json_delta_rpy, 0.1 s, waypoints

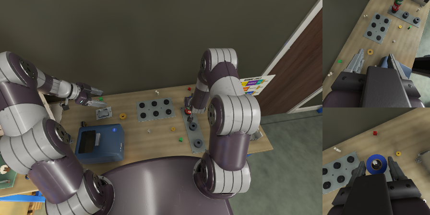R 499 -275 152, 64 -18 -75, -26 -97 1, 65. L 500 207 277, 17 -62 -76, -97 -26 0, 69. Base. Camera 12 -11 905, 52 -9 -85, -16 -99 0

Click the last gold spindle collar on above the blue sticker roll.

{"right": {"position": {"x": -19.7, "y": 10.9, "z": 20.1}, "grip": 0.63}, "left": {"position": {"x": 0.1, "y": 0.5, "z": 0.2}, "rotation": {"roll": -0.4, "pitch": 0.1, "yaw": -0.1}}, "base": {"forward": 0.2, "left": 0.0, "turn_left": 0.1}}
